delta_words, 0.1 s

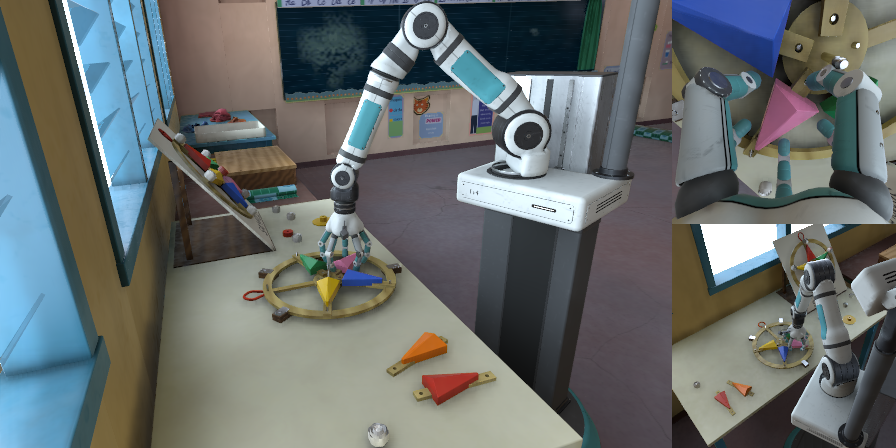R -1 569 1138, -4 100 -4, -56 1 83, 91, tips 0 -54 147, 50 -16 147, 32 44 147, -31 43 147, -51 -17 147. Base. Camera 610, -2 37 93, 100 5 0

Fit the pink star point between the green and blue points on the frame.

R up 14 open 3t500498499i504498500m501501500r500501500l499500500 B500500500
